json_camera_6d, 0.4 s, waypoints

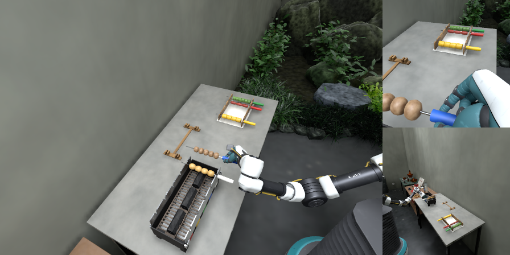R 168 145 1021, -49 41 77, 44 -65 62, 5, tips 15 31 124, 16 59 126, 7 44 69, -10 40 61, -20 38 56. Base. Camera 1030, -6 -72 -69
{"arm": {"position": [0.168, 0.145, 1.021], "rotation": [-0.751, -0.646, -0.138, 0.443, -0.647, 0.621], "gripper": 0.005, "thumb": [0.015, 0.031, 0.124], "index": [0.016, 0.059, 0.126], "middle": [0.007, 0.044, 0.069], "ring": [-0.010, 0.040, 0.061], "little": [-0.020, 0.038, 0.056]}, "base": [0.000, 0.000, 0.000]}

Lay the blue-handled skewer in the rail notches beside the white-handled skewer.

{"arm": {"position": [0.125, 0.205, 0.948], "rotation": [-0.749, -0.648, -0.141, 0.441, -0.645, 0.624], "gripper": 0.000, "thumb": [0.015, 0.041, 0.121], "index": [0.017, 0.049, 0.122], "middle": [0.007, 0.044, 0.069], "ring": [-0.010, 0.040, 0.061], "little": [-0.019, 0.038, 0.056]}, "base": [0.000, 0.000, 0.000]}
